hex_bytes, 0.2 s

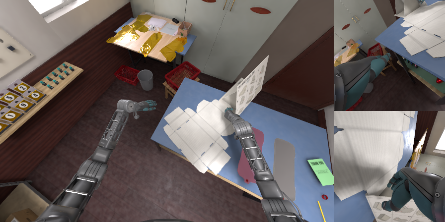R 485 733 329, 74 50 44, -64 33 70, 44, tips 15 18 124, 21 77 125, 4 77 125, -13 77 121. L -158 761 356, -2 100 -9, -67 -8 -74, 30, tips 55 -104 74, 27 -144 97, 5 -154 102, -18 -145 97. Base. Head 0 64. Camera 1586, 0 90 44, 100 0 0

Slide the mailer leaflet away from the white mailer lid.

801801903800800800A1280184E7F37F67CC8008007E47F38007CF801800800800800800800AF6800800800800800800800800800800800800800800800800800
